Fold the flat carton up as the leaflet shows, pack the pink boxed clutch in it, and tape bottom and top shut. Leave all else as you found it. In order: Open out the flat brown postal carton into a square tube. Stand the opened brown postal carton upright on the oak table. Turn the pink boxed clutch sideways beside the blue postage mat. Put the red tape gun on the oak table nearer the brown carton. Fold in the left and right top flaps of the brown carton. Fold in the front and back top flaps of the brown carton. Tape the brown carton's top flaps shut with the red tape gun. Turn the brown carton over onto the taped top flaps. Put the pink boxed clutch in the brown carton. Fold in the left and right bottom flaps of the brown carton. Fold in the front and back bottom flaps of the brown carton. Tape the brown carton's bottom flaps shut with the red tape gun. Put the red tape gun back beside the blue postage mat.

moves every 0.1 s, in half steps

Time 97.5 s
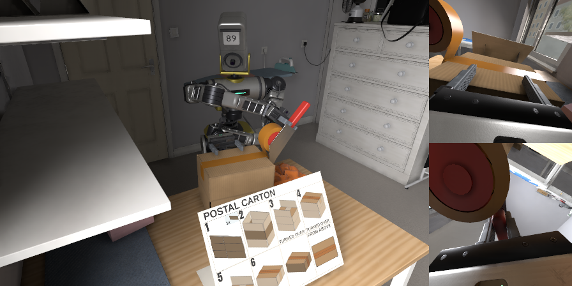C526 R571607501530500405576560524022e492582525 L509634502530499405405500470100e561654568

R462476486508500475500
R485480493505500481500
R509482502503500487500
R515488504
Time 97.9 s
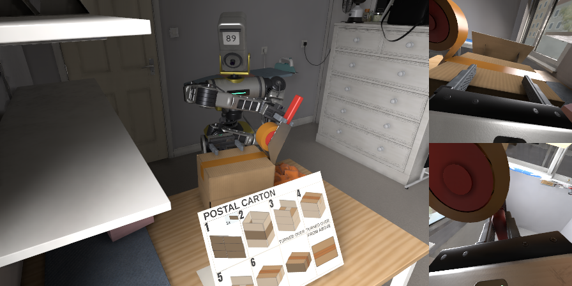C526 R567603500530500405585546527022e488583523 L509634502530498405405500470100e561654568

hold
R500498497
hold
R497492497501500498500
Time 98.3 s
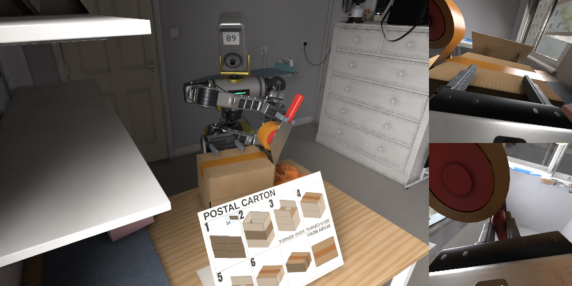C526 R568602500530500405585545527022e488583523 L509634502530498405405500470100e561654568

R478460492504500485500
R456426484508500472500
R441412480510500466500
R434418479510502466500
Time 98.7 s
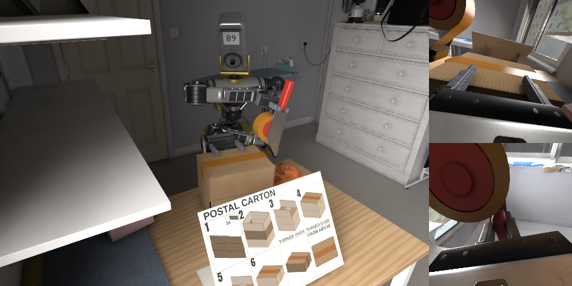C526 R558587497530500405592525530022e478580521 L509634502530499405405500470100e561654568

R421444476506500474500
R408472470504500483500
R398490466503500487500
R396498465503500490500
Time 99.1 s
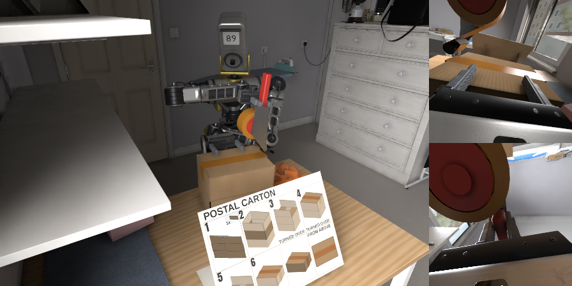C526 R538581491531500405595511531022e456580521 L509634502530499405405500470100e561654568

R395502466502502491500
R396504468502502491500
R398504466503500490500
R396504465503500490500
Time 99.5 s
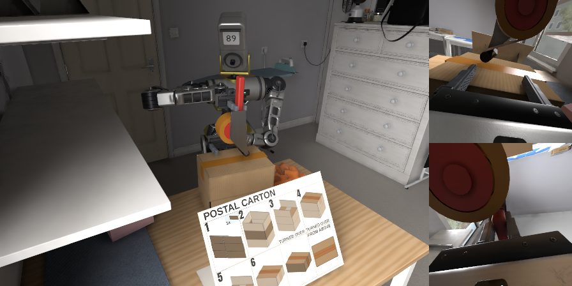C526 R516582484530500405595503530022e430586529 L509634502530499405405500470100e561654568

R395502466502502491500e398520571
R396502468502502491500
R396502468503500490500
R395504466503500490500
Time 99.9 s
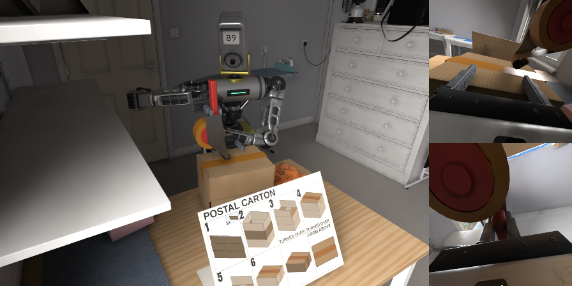C526 R493583477530500405595495530022e410591546 L509634502530499405405500470100e561653568

R395502466503500490500
R401504469506502490500
R428508476519508477500
R459516484533516460500
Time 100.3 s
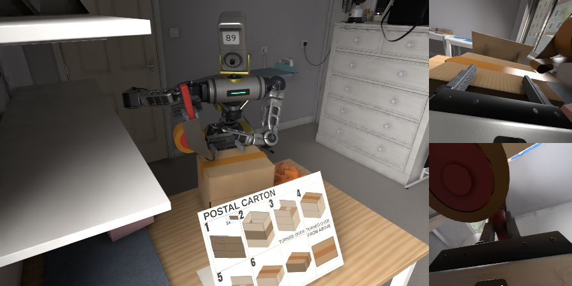C526 R475584471527506404594478525022e400595561 L509634502530498405405500470100e561653568

R475520487538522451500
R476522485537524453500
R475524487536528454500
R473528488534532453500
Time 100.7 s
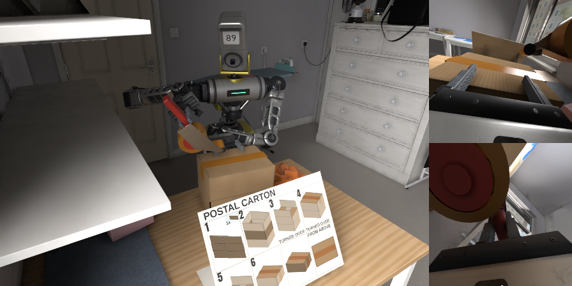C526 R470589468514526404582442496022e402593557 L509634502530498405405500470100e561653568

R476532488530534452500e511490481
R476536488529536454500
R476538488527538452500
R476546488526540454500
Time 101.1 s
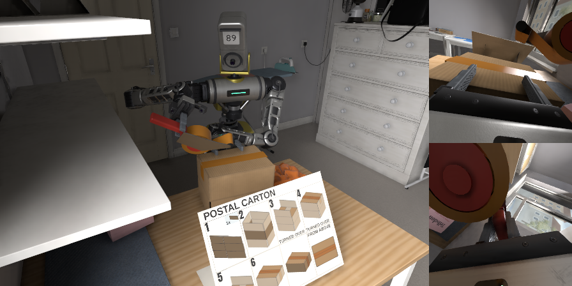C526 R465598466501543410551422463022e405592553 L509634502530498405405500470100e561653568

R473550488525542455500
R473554488523542454500
R471560488523542454500
R469564487522544456500
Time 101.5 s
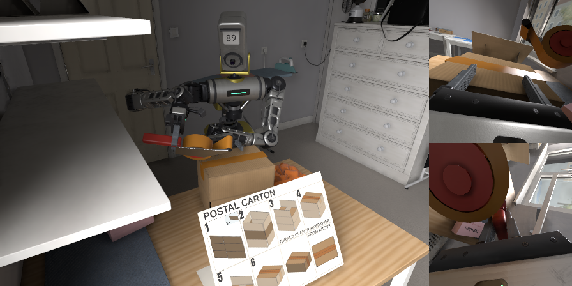C526 R458610463490560420509421439022e407594549 L509634502530499405405500470100e561653568

R469566487522544456500
R471568488525542455500
R471570491527542455500e506508492
R472572492528544458500e508504491
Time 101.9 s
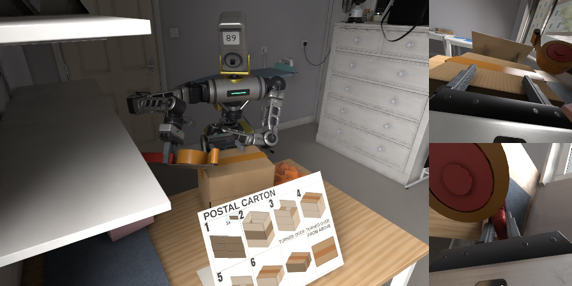C526 R452626461489577437464438430022e409596547 L509634502530498405405500470100e561653568

R480574493531544460500
R487576494532542462500
R491578495534544466500
R497582497536546470500
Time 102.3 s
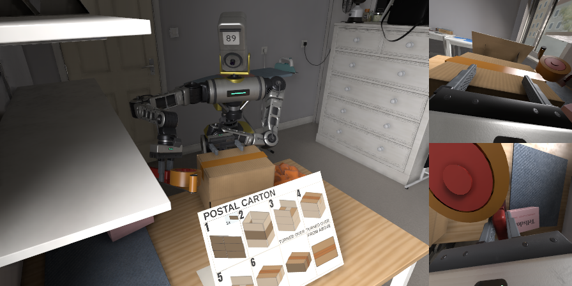C526 R449643459494593463428470437022e413599542 L509634502530499405405500470100e561654568

R504586498538546474500
R507590498536546478500
R510592498540548484500
R510592498537544490500
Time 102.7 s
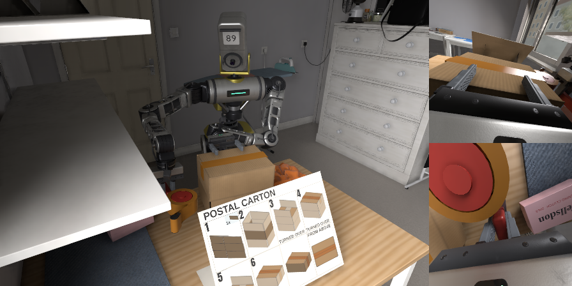C526 R451663459499600494408497462022e425605532 L509634502530499405405500470100e561654568

R507592498522528495500
R501588498e526532491
R498570499e508524499
R497548497e504518501
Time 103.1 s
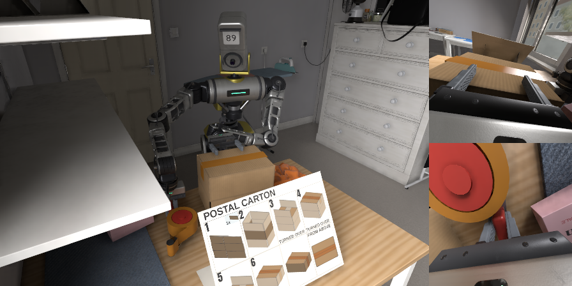C526 R451680460499600501405500470022e434612528 L509634502530498405405500470100e561653568

R498530499
R500518497498500499530
R500508497
R498504499
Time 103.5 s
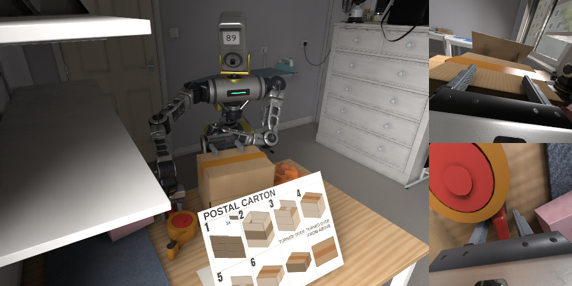C526 R451683459500600500405500470052e435614528 L509634502530498405405500470100e561653568

hold
hold
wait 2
R500468500
R500432500
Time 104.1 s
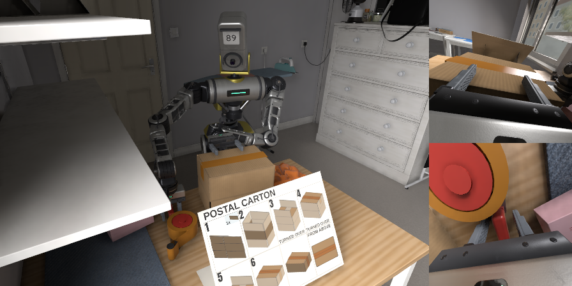C526 R451681459500600500405500470052e434613528 L509634502530498405405500470100e561653568

R500408497
R501410498500496497508 L505512497504500501500
R512438505496484489500 L521486491512500507500
R519474511491470479507 L541460485522502514500
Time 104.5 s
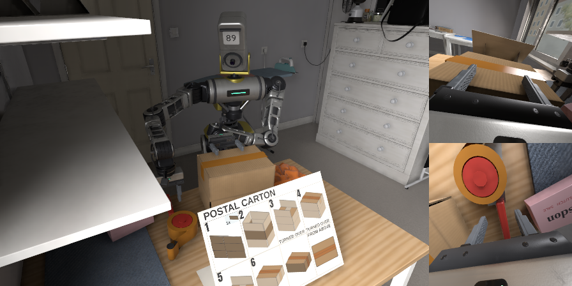C526 R452663460503600498406503465060e429607529 L511633501530503405405499470100e562653568

R525492513488462477500e460500526 L566454480535504524500e523494485
R525494513487460476506 L585472477545504530500e526498491
R524492512487460476500 L595488480546510529500e534504497
R521492512488460477505 L597498490543520523500e546508502
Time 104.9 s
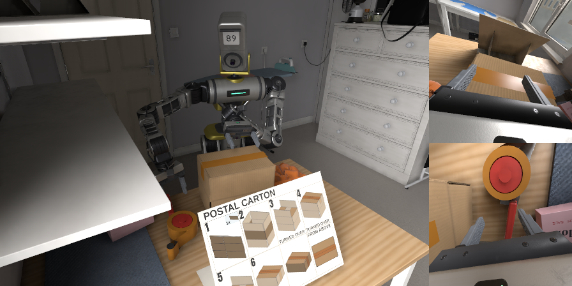C526 R457661463522597493422513439073e422607535 L528626497522536409404489473100e567653566

R521492512488460477500 L597506500536530517500e563516512
R521494512490460478506 L594510506528540510500
R518494513488460480500 L595514512525544508500
R520494514487460478505 L591520513523544507500
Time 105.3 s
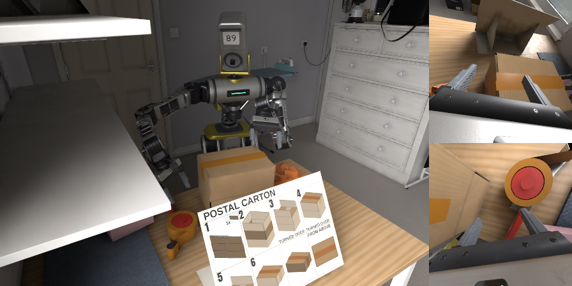C526 R462660465539592494447518417084e419609538 L549628498493557418401484497100e583656569

R521492512488462477500 L575530513522550505500
R521492512488462477505 L553540511517556504500
R521492515488460477500 L526540506503560500500
R523492516487460476504 L503538503490564497500
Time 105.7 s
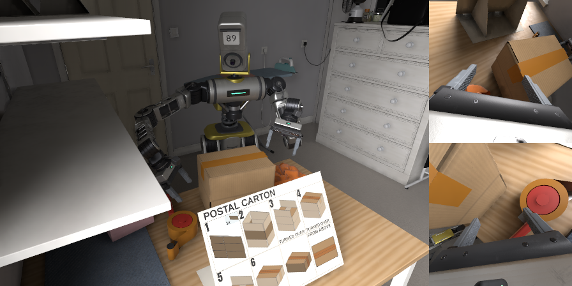C526 R466658468555583500476516404094e418612538 L561635500462565434408480534100e596658576

R523492516487462476500 L486540501485564496500
R524492518488462474500 L479546500485564496500
R524492521491462474500 L473550501484564494500e511500509
R526492522491464474500 L473550501483564496500e504498498
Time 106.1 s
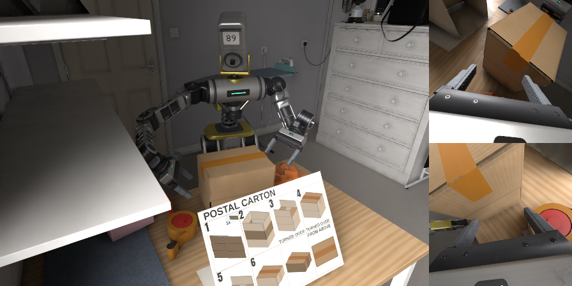C526 R471656473569572512507509401098e421615537 L557645500436560452434490575100e602659580

R524494521491468474500 L475546502484560497500
R521494518492472475505 L479542503485552496500
R515494513496480483500 L486528501491536495500
R509498508498490490500 L493516502494520498500
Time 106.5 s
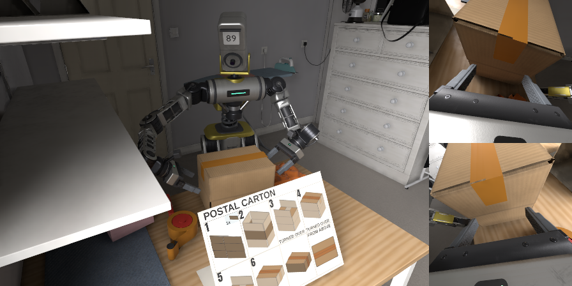C526 R476655476577560523528501404103e424618535 L552653501423559474467499594100e602657578

R505500504498496496497
R502500501 L499502502500502500500
hold
hold
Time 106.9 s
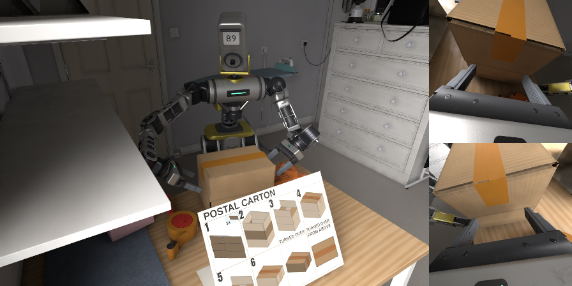C526 R476654477577559524530499405100e425618535 L552654501423558476470500595100e602657577

hold
hold
R514500502 L482500493
R527500505502498501500e503496497 L465500489500498500500
R526500506 L466500490
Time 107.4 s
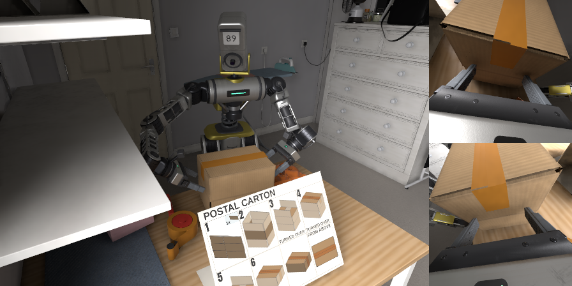C526 R480654477577559525531500405100e425618535 L547654500423558475470500595100e600657576

R519498505501500496500 L480498493
R512490505504500485500 L488490495495500512500
R512480507509498474500 L491478495491498526500
R514468517510500466500 L495468496490502534500
